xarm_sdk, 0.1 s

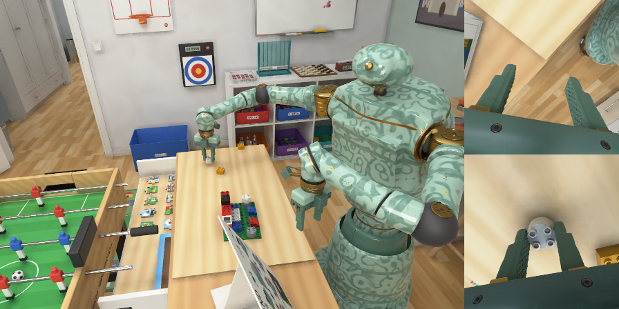R 519 -556 36, 0 0 -100, -71 70 0, 30. L 482 121 151, 0 0 -100, -99 -12 0, 60. Base. Camera 974 660 780, -37 -79 -49, -89 45 -4
right.set_servo_cartesian([518.9, -556.0, 36.1, -180.0, 0.1, -134.5])
right.set_gripper_position(233)
left.set_servo_cartesian([482.4, 120.5, 151.2, -180.0, 0.3, -82.9])
left.set_gripper_position(461)
base.move(0.0, 0.0, 0.0)

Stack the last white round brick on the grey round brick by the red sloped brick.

right.set_servo_cartesian([522.1, -531.6, 70.4, -180.0, 0.1, -133.5])
right.set_gripper_position(3)
left.set_servo_cartesian([482.2, 120.8, 151.3, -180.0, 0.2, -82.9])
base.move(-0.1, 0.1, 0.0)
